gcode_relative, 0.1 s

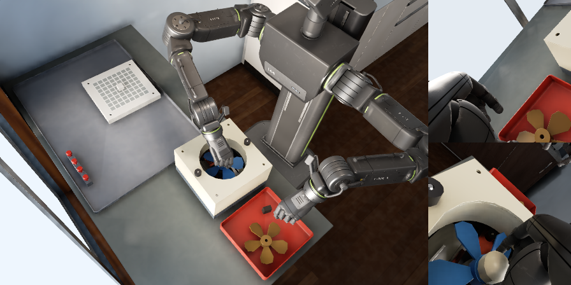R 481 60 119, 0 -3 -100, 13 99 -3, 26, tips 13 12 105, 13 66 106, 5 37 62, -8 34 54, -18 32 50. L 503 329 207, 0 0 -100, -97 25 0, 24, tips 12 -14 104, 12 -65 105, 6 -37 62, -8 -34 55, -18 -33 50. Base. Camera 920 417 1138, -39 -36 -85, -73 68 5

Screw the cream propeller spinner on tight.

T1 G91 G1 X0.5 Y0.2 Z0.0 A0.0 B0.0 C11.8 S26.1
T2 G91 G1 X0.0 Y0.0 Z0.0 A0.0 B0.0 C0.0 S24.5
